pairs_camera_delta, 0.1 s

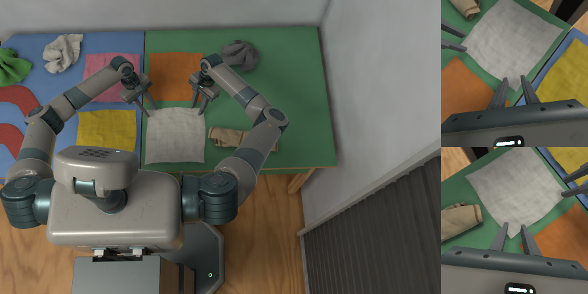R -100 -164 1647, -26 57 78, -73 -64 23, 35. L -300 -155 1642, 27 55 79, -68 69 -25, 35. Base. Camera 2357, 1 -34 -94

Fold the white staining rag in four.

R: position x=-1 y=+3 z=+6 | L: position x=+1 y=+3 z=+5 | base forward=+0 left=+0 turn_left=+0.0
